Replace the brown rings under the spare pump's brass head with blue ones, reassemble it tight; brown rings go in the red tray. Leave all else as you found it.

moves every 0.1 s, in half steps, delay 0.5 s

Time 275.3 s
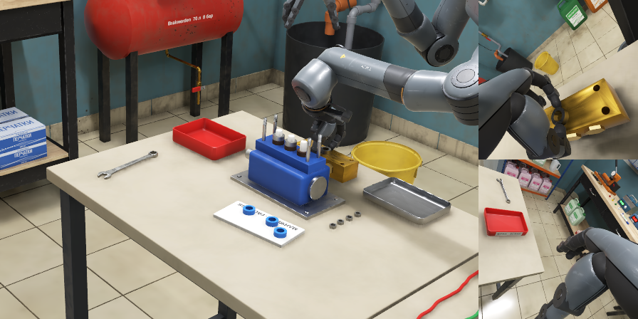C525 R546630732501600500400501501096t517487622i529606623m506607625r482607621e630646753 L553686666488599506447499415014t517475608i526434609m506455563r487458557e607619587

Lr500500502
hold
Lm500500501r500500501
L500496500
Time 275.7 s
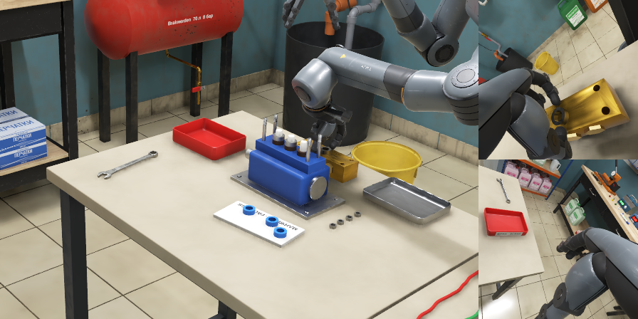C525 R546630732501600500400501501096t517487622i529606623m506607625r482607621e630646753 L553686666488599506447499415019t517478608i526429609m506455570r487460563e607619587

L499476498
L497452490
L490432471
L480420451
L474416441
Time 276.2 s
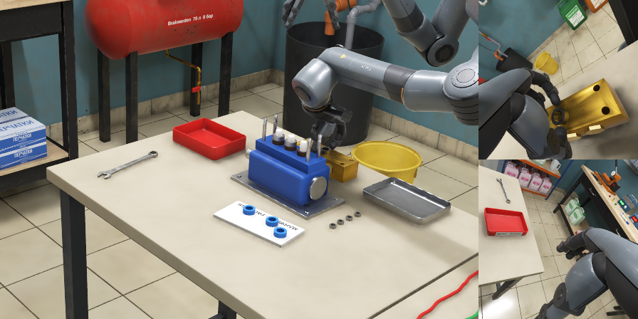C525 R546630732501600500400501501096t517487622i529606623m506607625r482607621e630646753 L553686666488599506447499415019t517478608i526429609m506456575r487460566e607619587

L473422437
L469430430500502500500
L467444422
L462468413
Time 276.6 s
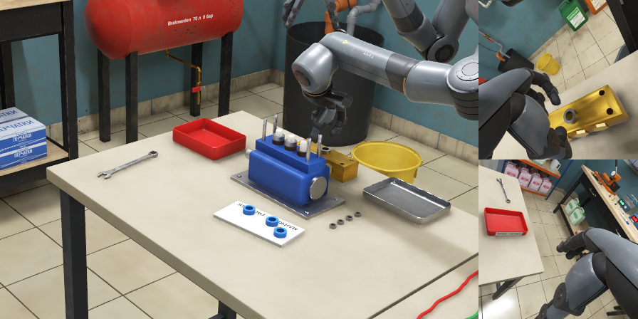C525 R546630732501600500400501501096t517487622i529606623m506607625r482607621e630646753 L552677663488599506447499415019t517478608i526429609m506456575r487460567e607615584

L462492411e497476490
L469512425
L478524448
L488528477
